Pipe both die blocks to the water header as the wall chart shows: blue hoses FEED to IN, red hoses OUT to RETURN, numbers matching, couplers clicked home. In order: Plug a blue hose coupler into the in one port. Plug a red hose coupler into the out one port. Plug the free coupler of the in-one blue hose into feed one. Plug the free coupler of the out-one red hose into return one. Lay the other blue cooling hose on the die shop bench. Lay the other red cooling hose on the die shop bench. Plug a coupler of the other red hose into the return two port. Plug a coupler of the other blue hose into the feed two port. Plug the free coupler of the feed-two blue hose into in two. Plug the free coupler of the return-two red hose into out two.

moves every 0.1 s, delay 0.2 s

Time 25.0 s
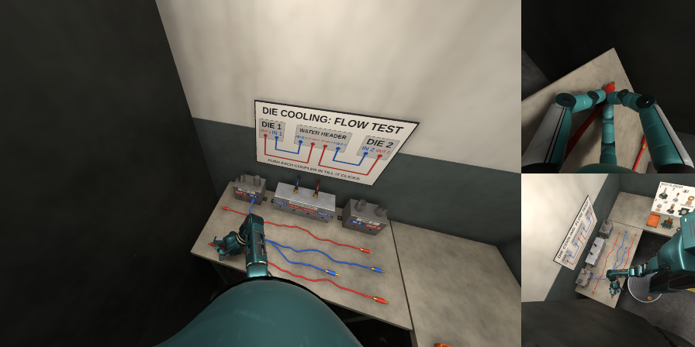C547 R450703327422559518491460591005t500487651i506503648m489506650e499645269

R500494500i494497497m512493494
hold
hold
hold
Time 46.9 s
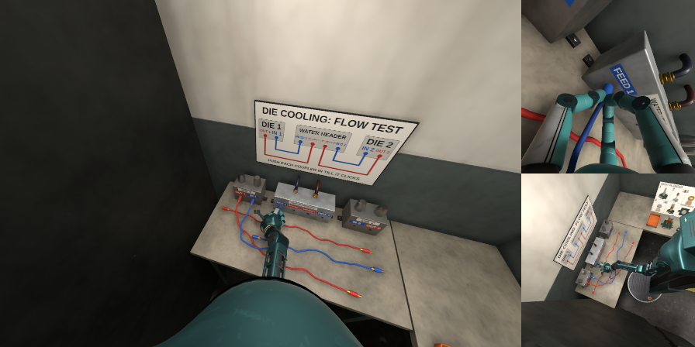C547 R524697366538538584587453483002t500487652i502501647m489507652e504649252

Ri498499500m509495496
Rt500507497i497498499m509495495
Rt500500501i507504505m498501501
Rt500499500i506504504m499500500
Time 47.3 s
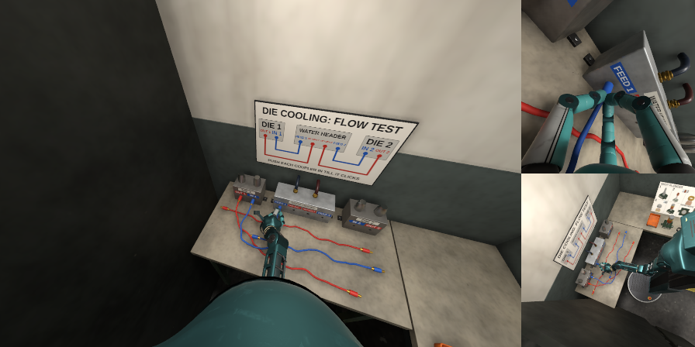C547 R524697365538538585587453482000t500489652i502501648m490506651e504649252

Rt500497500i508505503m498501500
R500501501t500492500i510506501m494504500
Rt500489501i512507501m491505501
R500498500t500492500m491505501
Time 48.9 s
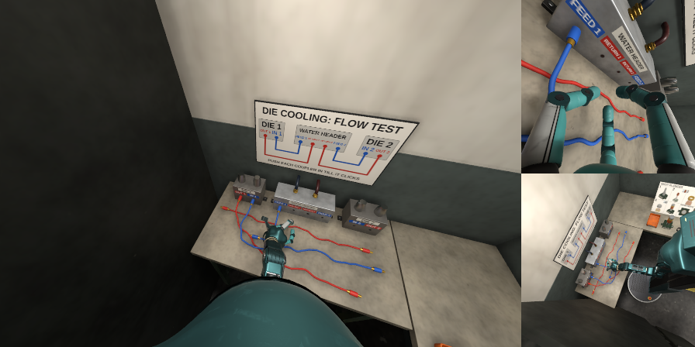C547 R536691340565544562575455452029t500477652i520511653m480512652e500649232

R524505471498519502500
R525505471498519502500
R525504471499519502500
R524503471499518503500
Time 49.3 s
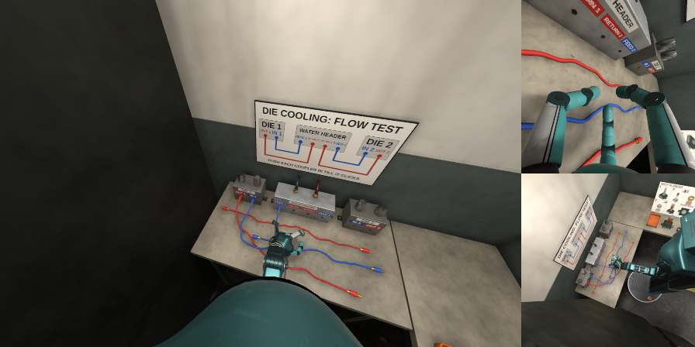C547 R546693328577547542562456435029t500477652i520511653m480512652e499649228

R523503470499518503500
R523503471499519502500
R523504471499519502500
R522503472500518503500
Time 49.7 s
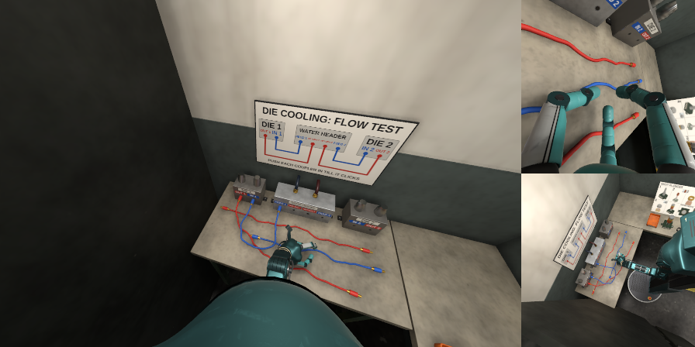C547 R556695315583551520545457422029t500477652i520511653m480512652e497648227

R522502471500518503500
R522502471500518503500
R524503470500519502500
R525505471500518502500
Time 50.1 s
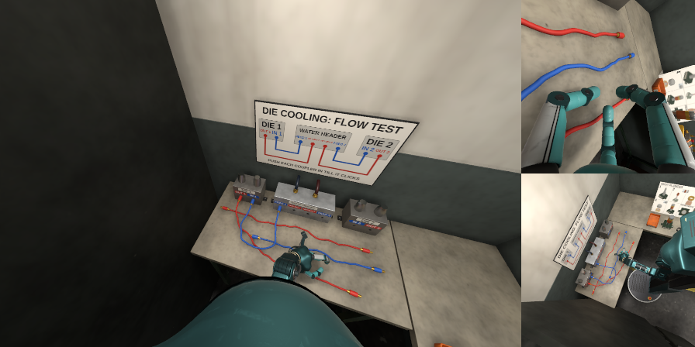C547 R565696302584555498525458413029t500477652i520511653m480512652e496648227

R525507473500516502500
R524509477500512502500
R521509484500508501500
R516508490500504500500
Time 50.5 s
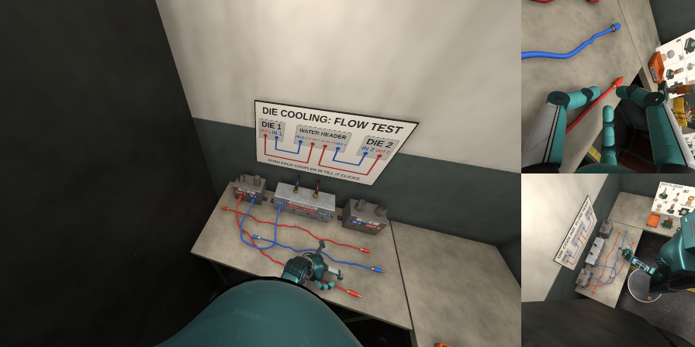C547 R575698289579558478504459409029t500477652i520511653m480512652e495649231

R508505495
hold
R500500500
hold
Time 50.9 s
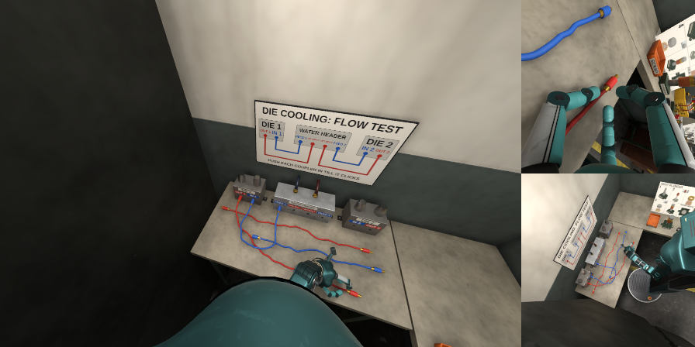C547 R582702284576558472498459409029t500477652i520511653m480512652e496649234

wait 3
R509504497500501500500
R517509494500502500500
R518510494
R512508495
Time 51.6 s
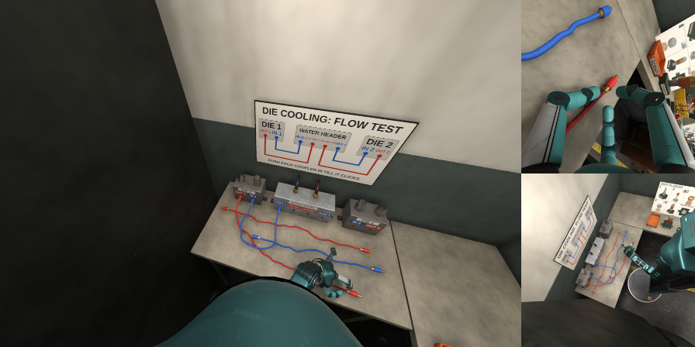C547 R583702284576558472497459409029t500477652i520511653m480512652e496649235

R508506497
R505504498t500502500i497498500m502499500
R502503499t500508500i495497500m507496500
R501503500t500510500m509495500
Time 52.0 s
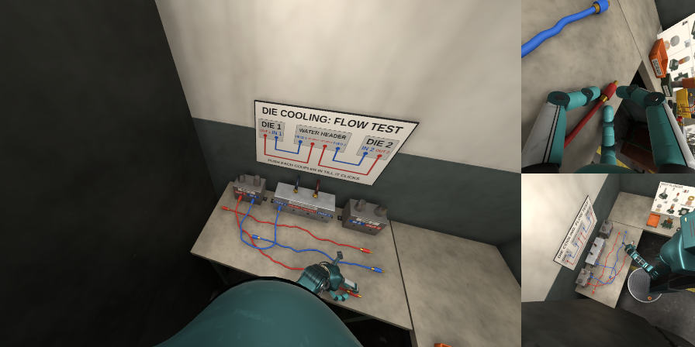C547 R589706281576558471496459409029t500477652i520511653m480512652e498649238

R500503500t500504500i495497500m505497500
R500503500i498499499m501499499
Rt500504498i492496496m507496496
hold
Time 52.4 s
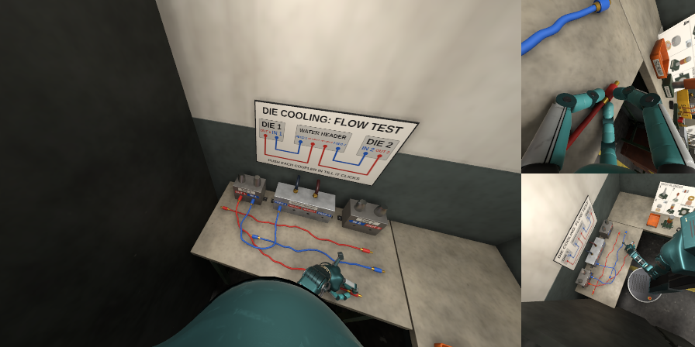C547 R590707281576558471496459409015t500485652i515509653m486508653e499650238

Rt500505498i494497497
Rt500505498i496498498m507496497
Rt500506497i495497497m508495496
Rt500507497i494496497m509495495
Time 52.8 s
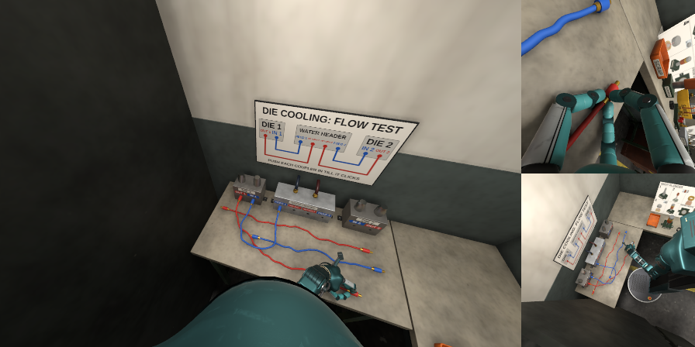C547 R590707281576558471496459409010t500486652i510506650m488507652e499650238

R500498500t500508496i492496496m511494494
R500494500i491495495m512493493
R500488500t500509496i491495495m513493493
R500484500t500510495i491495494m514492492
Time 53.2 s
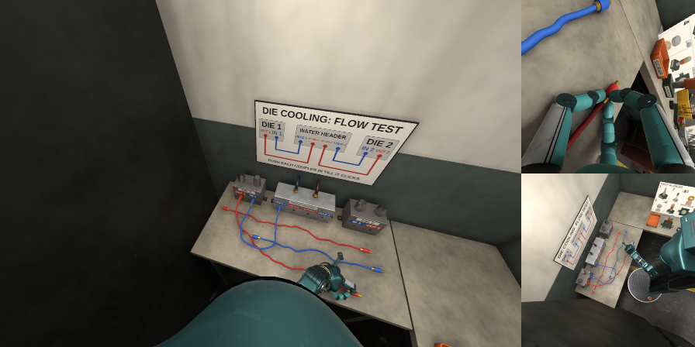C547 R590707281576558471496459409009t500487651i509505650m488507652e499650238

R500484500i492495495m513492492
R500485500
R500489500
R500494500
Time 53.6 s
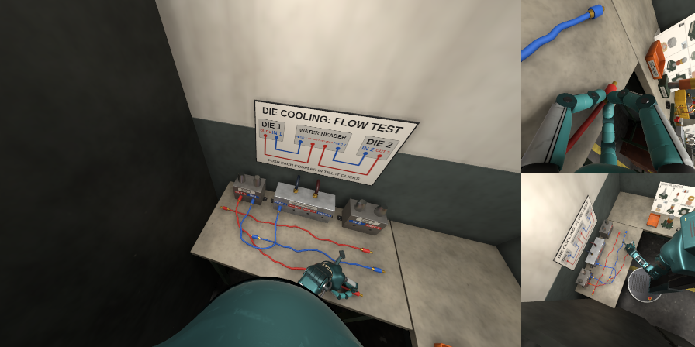C547 R589702281576558471496459409007t500487651i507504649m488507652e498649237

hold
R501499500
hold
hold
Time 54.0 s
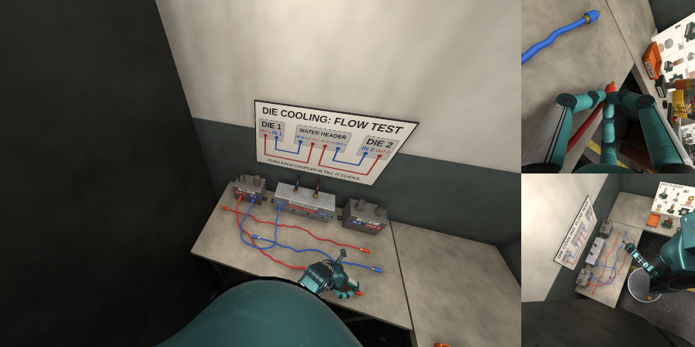C547 R589699281576558471496459409006t500487651i506503648m488507652e497649237

R500500500
R499500501500499500500
R494499507500496500500
R489499514500491499500
R483498522500486498500
R479498526499483497500
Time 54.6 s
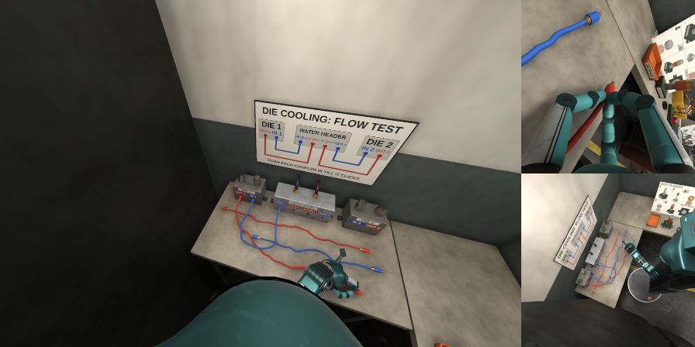C547 R589698282576558472498459409006t500487651i506503648m488507652e497649237

R477498529499481497500
R478499529500481497500t500511494i492495495m515491491
R478500528500481497500t500513494i490494494m517490490
R479500528500481497500t500514493i488493492m519489488
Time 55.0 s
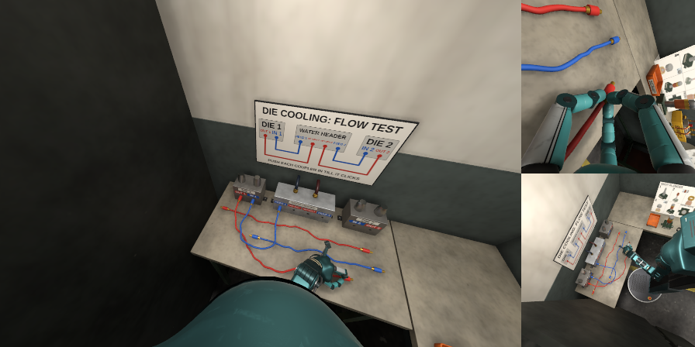C547 R581698293583555490517458411006t500487651i506503648m488507652e495649233

R478500529501481497500
R478500529501481497500t500515492
R479501528501481497500
R480501528501480498500
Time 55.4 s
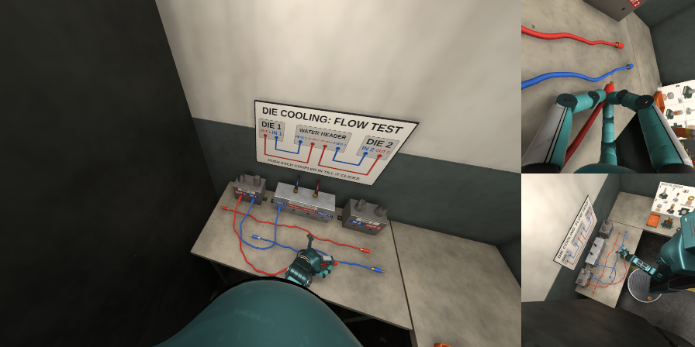C547 R572697306585551513538457418005t500487651i505503648m488507652e494649230

R480501528501480498500t500512494i491495494m517490490
R480500528501481497500t500514493i489494493m518489488
R479501527502481497500t500515492i488493492m519489487
R479501527502481498500
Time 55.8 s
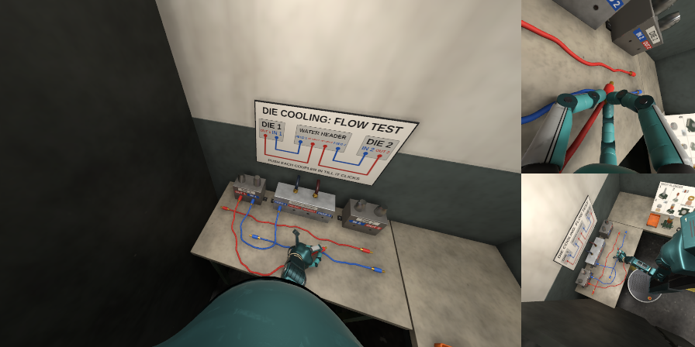C547 R563698318580547536557456431005t500487652i505503648m488507652e495649229

R480500527502481498500m520489487
R480500527502481498500
R480500527502480498500
R481501527502480498500
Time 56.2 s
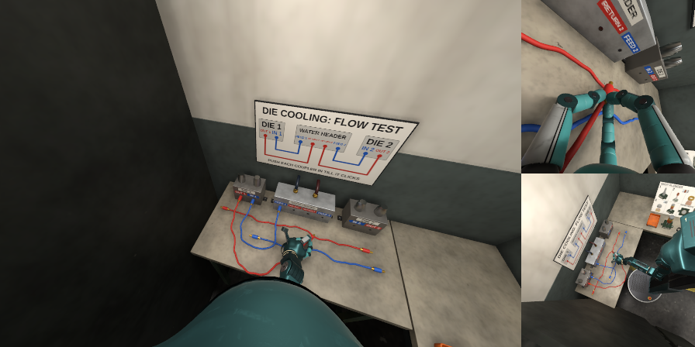C547 R555698330570543557572455447005t500487652i505503648m488507652e496649231

R482500528503481498500
R482500528503481498500
R484500526503483499500t500510495i494496496m514492492
R487500524502486499500t500511494i493496495m515491491
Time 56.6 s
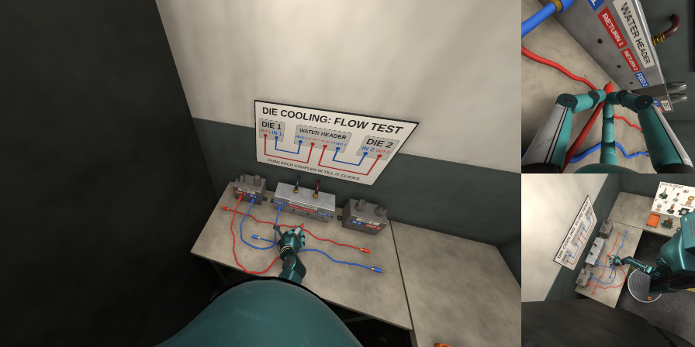C547 R546698342553539576582454467005t500487652i505503648m488507652e499650237

R491500520501489499500t500510495i494496496m514492492
R495500516501492500500
R498500510
hold
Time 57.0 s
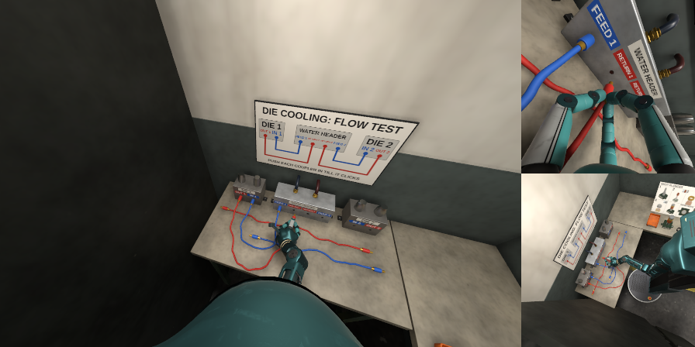C547 R540698352537535586586453483005t500487652i505503648m488507652e504650244

hold
hold
hold
hold
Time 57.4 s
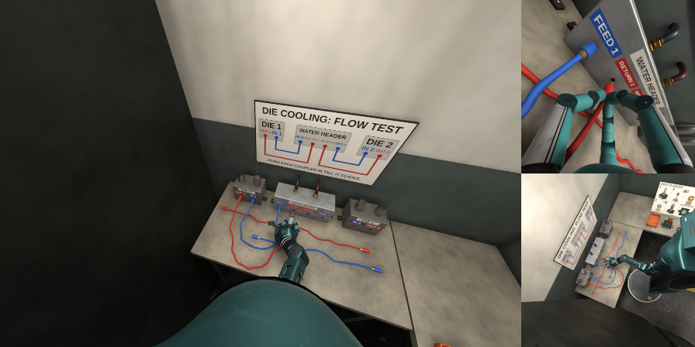C547 R540698355534535587587453485005t500487652i505503648m488507652e505649247

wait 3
R501499502
R501498504
R501499505
R501500505
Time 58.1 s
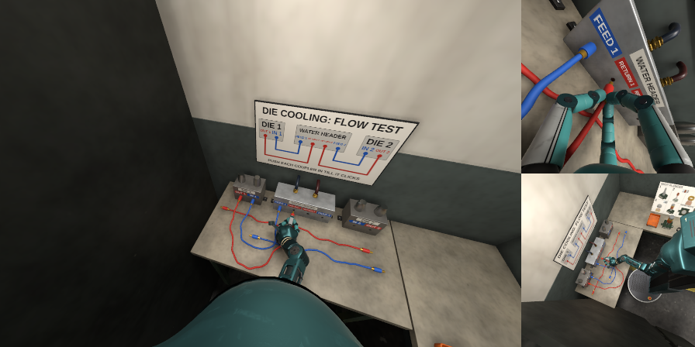C547 R540698355534535587587453485005t500487652i505503648m488507652e505649247

R502500505
R502500504
R501500504
R501499505
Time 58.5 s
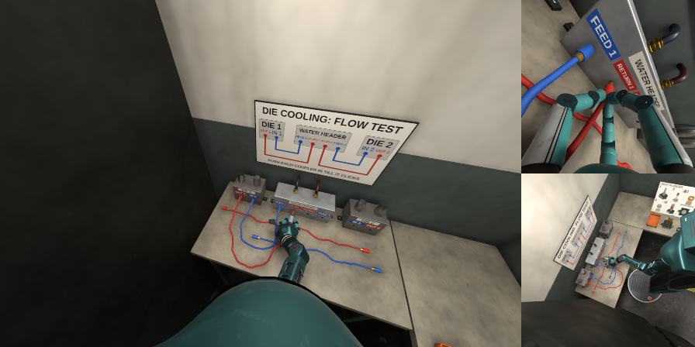C547 R540698357534535587587453485005t500487652i505503648m488507652e506649249

R502499506
R502500506t500511494i493496495m515491491
R502500505t500513493i491495494m517490489
Rt500514493i489494493m519489488
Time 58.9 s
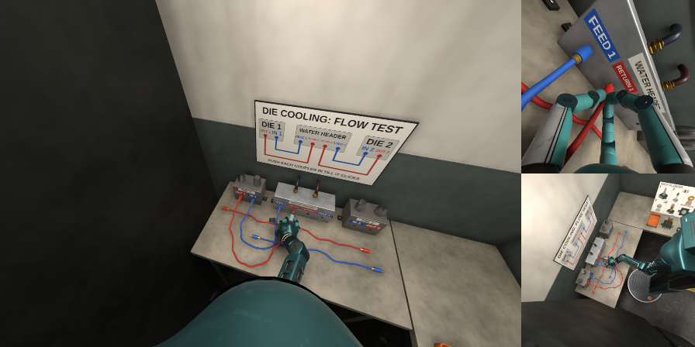C547 R541698359534535587587453485005t500487652i505503648m488507652e507649251

Rt500515492i489493492m520489487
hold
hold
R502500504500499499500
R503500505500498499500
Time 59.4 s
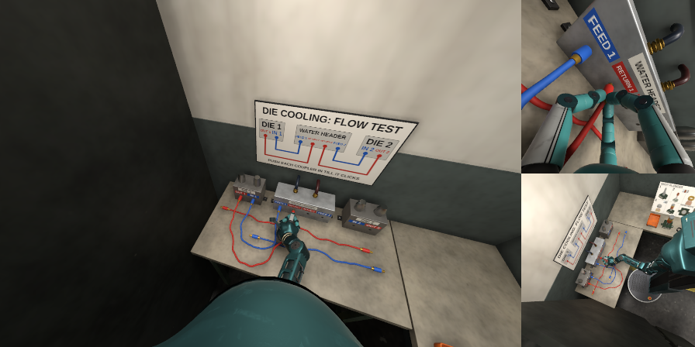C547 R541698359534535587587453485004t500487652i505503648m488507652e507649251

R504499507501498500500
R504499510
R503499511
R504498513
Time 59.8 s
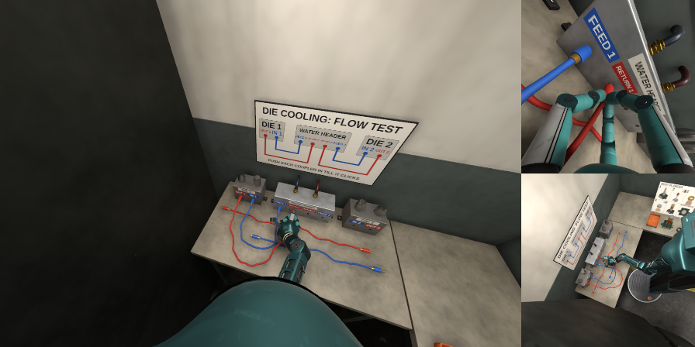C547 R542698360533535588587453487004t500487652i505503648m488507652e508649253

R505498515
R505498516
R506498518
R505498516
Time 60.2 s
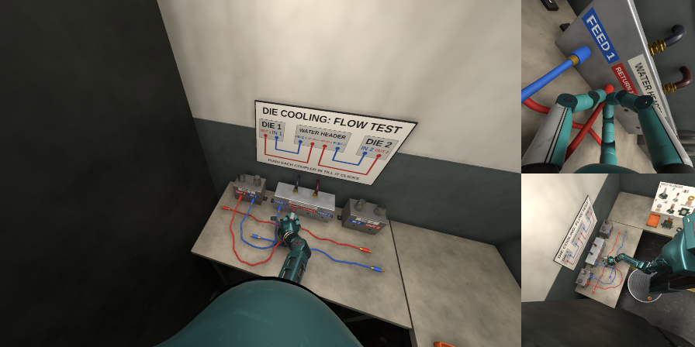C547 R542698362532536588588454487004t500488651i504502647m488507652e509649256

R505498516501500499500
R505498515
R503498510
R502498505
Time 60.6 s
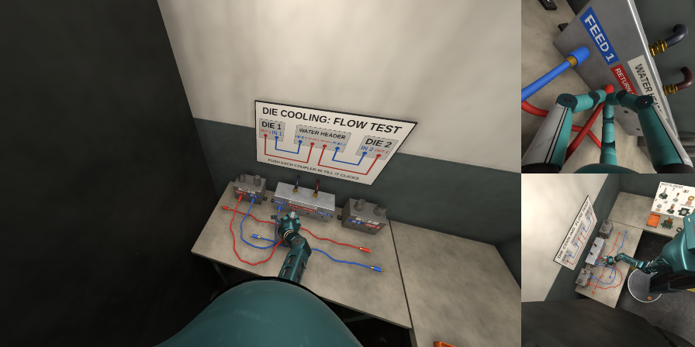C546 R542698364532536588588454487004t500488651i504502647m488507652e510648257

R500499499
R498499494
R498500493
R498500494
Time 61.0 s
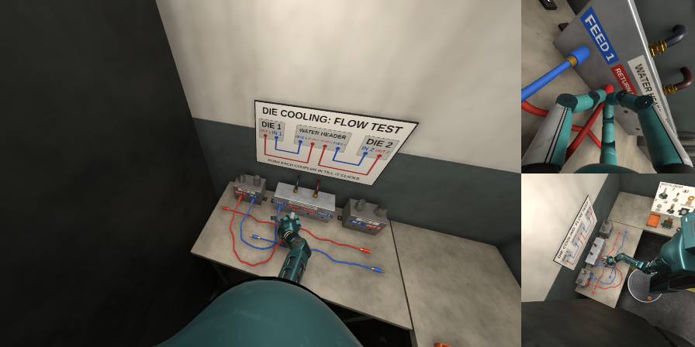C547 R542698361532536588587453487004t500488651i504502648m488507652e508649253

hold
hold
R499500499t500512494i495497497m518490489
R500500501t500503498i505503502m508495495
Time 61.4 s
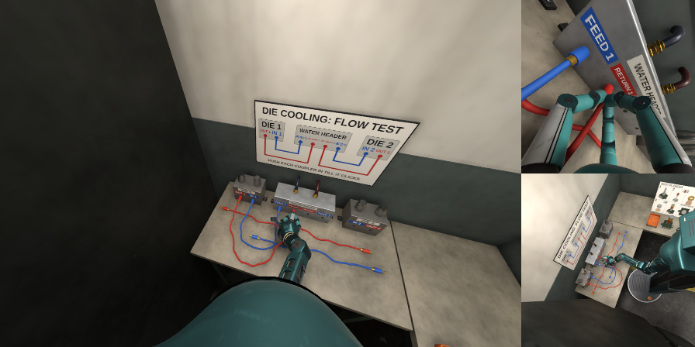C547 R542698360532534588587453486001t500488651i501500646m488507652e508649252

R500500501t500492501i515509506m496502499
R500498500t500489501i519511506m492505500
R497491493t500488502m491505501
R493483485t500494501
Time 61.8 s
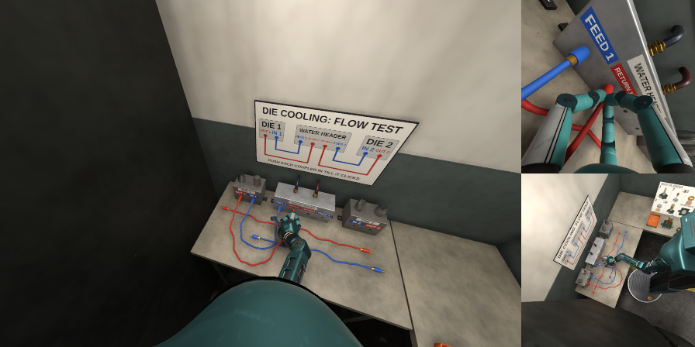C547 R542698361532535588587453487003t500487651i503501646m488507652e508649253

R484480477498505500500t500499500i503502501m498501500
R476481472497510501500
R470490472496514502500
R469499476496517502500
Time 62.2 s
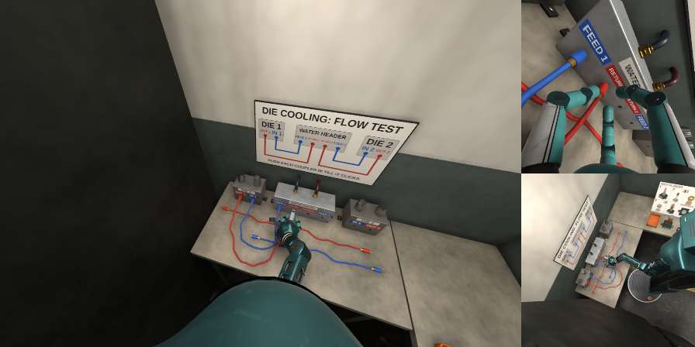C547 R539692355534536587587453485031t500476653i520511652m479512653e504649245

R468504478495518503500
R469505479496517504500
R469505478496517504500
R469505477496518504500
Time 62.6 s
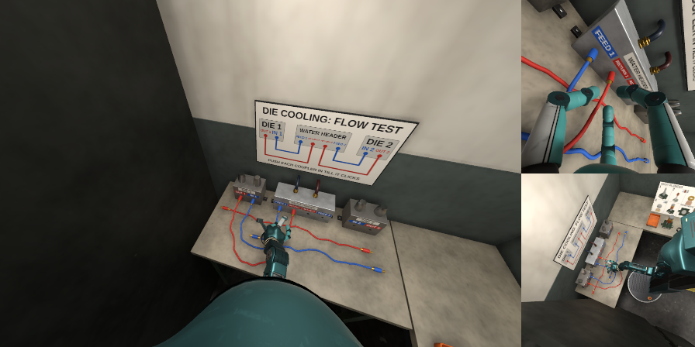C547 R527690345551543574583454469030t500477652i520512652m480512652e500649232

R468503476496518504500
R469503476497518504500
R469504476497518505500
R469504477497518505500
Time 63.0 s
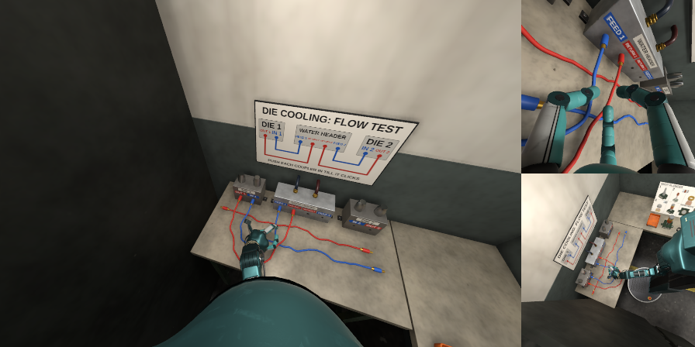C547 R514692335565550558576456452030t500477652i520512652m480512652e504649229

R472503480498516504500
R477503483498514504500
R483503486498511503500
R487502490499508502500
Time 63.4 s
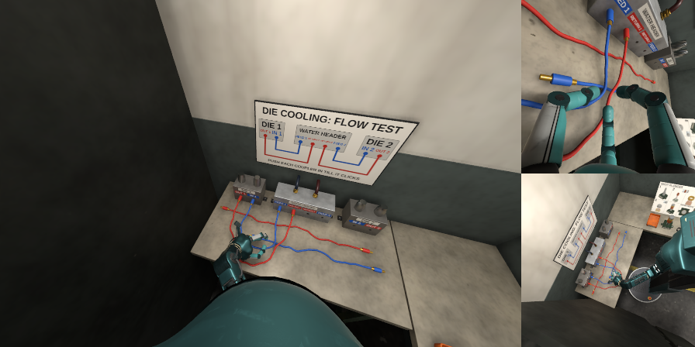C547 R502694325573555539565458437030t500477652i520512652m480512652e505649235

R493501494
R498500498500502501500
hold
hold
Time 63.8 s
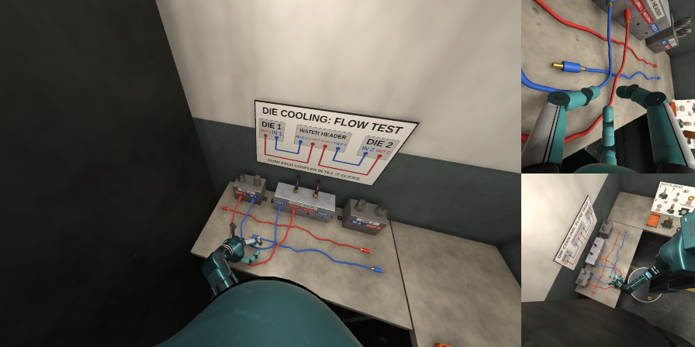C547 R496694321576558530559459430030t500477652i520512652m480512652e504650239

B500500499
B496500493
B489500482
B481501467
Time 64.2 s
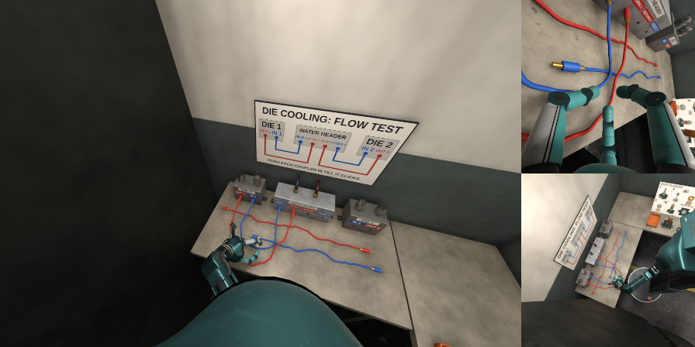C547 R496694320576558529558459430030t500477652i520512652m480512652e503650239

B473501453
R501499497 B467502442
B461502433
B457503426
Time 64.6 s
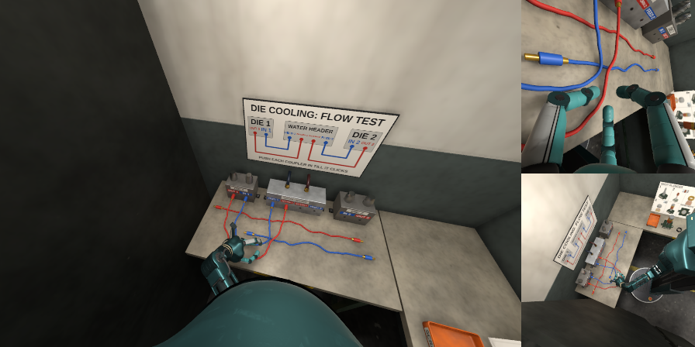C547 R496695320576558529558459430030t500477652i520512652m480512652e503650238

R500500500 B454503422
B454504420
B454504421
B456503425
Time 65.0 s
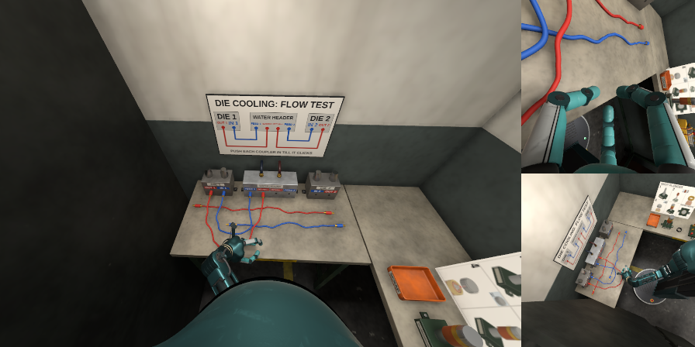C547 R496695320576558529558459430030t500477652i520512652m480512652e503650239

B459503432
B464503438
B470502449
B476501462
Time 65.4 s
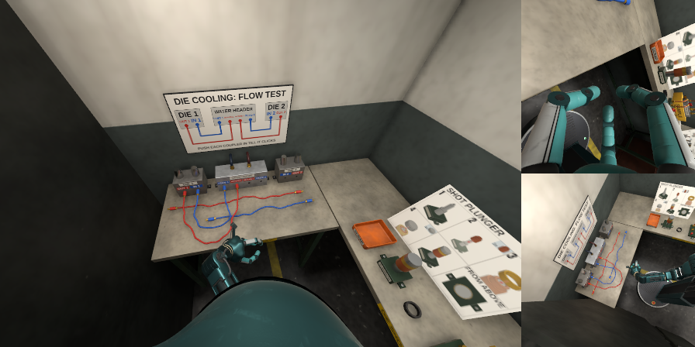C547 R496694321576558529559460430030t500477652i520512652m480512652e503650240

R499500501 B484501476
B493501487
R499501502 B504501491
B517500481
